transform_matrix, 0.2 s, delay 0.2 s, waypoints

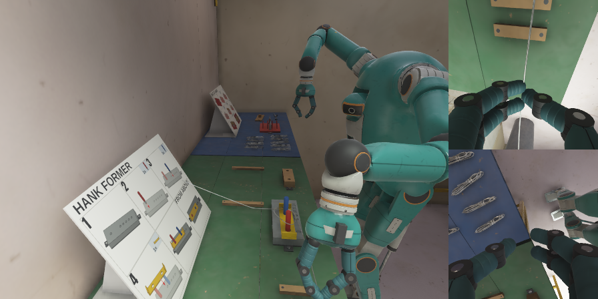R 300 -222 190, 0 0 -100, -94 34 0, 16, tips 0 -17 145, 12 16 147, -12 16 147. L 386 768 94, 16 31 -94, -99 0 -17, 0, tips 0 7 144, 12 -5 144, -12 -6 144. Base. Camera 488 1163 494, 14 -93 -33, -99 -14 -3
right matrix: -0.343 -0.939 -0.001 0.300 -0.939 0.343 0.003 -0.222 -0.003 0.002 -1.000 0.190; gripper: 0.016; thumb: 0.000 -0.017 0.145; index: 0.012 0.016 0.147; middle: -0.012 0.016 0.147
left matrix: 0.051 -0.986 0.158 0.386 -0.951 0.000 0.310 0.768 -0.306 -0.166 -0.938 0.094; gripper: 0.000; thumb: 0.000 0.007 0.144; index: 0.012 -0.005 0.144; middle: -0.012 -0.006 0.144
base: 0.000 0.000 0.000

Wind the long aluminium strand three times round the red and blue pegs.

right matrix: -0.343 -0.939 -0.001 0.300 -0.939 0.343 0.005 -0.222 -0.004 0.002 -1.000 0.190; gripper: 0.017; index: 0.012 0.017 0.147; middle: -0.012 0.016 0.146
left matrix: -0.203 -0.947 0.250 0.473 -0.898 0.281 0.338 0.755 -0.390 -0.156 -0.907 0.120; thumb: 0.000 0.004 0.143; index: 0.012 -0.002 0.143; middle: -0.012 -0.003 0.143
